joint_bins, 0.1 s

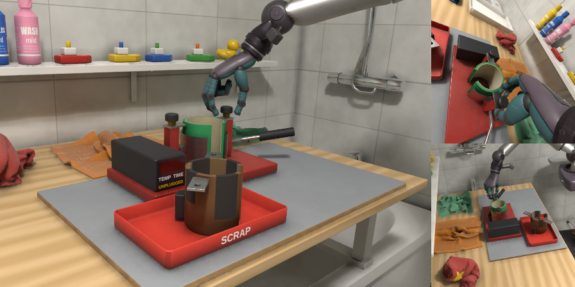R joints 21 57 61 80 -37 38 -23, 622 222 153, 0 -3 -100, 52 85 -2, 37, tips 15 21 124, 24 72 126, 6 73 125, -10 40 66, -21 39 59. Torso joints 685. Camera -111 792 324, 78 -57 -26, -59 -81 4

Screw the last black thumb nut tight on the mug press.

120 140 137 106 131 160 87 97 128 128 128 128 128 128 128 128 128 128 128 128 128 128 128 128
